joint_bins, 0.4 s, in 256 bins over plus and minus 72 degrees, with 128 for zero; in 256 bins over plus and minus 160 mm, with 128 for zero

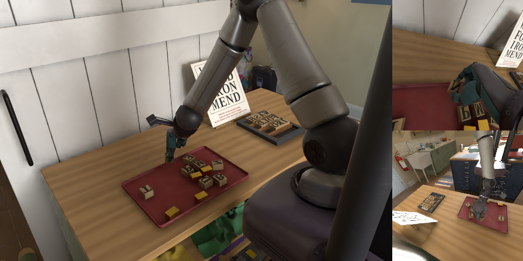R joints 10 46 23 111 58 -29 -29, 577 64 63, 12 21 -97, 87 -49 0, 18, tips 15 24 124, 16 70 125, 6 44 67, -10 40 60, -21 39 54. Torso joints 748. Base. Camera -162 501 636, 70 -52 -49, -62 -79 -3

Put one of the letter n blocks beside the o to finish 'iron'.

128 127 127 128 131 127 128 8 128 128 128 128 128 128 128 128 127 128 129 127 128 129 127 128 128 128 128
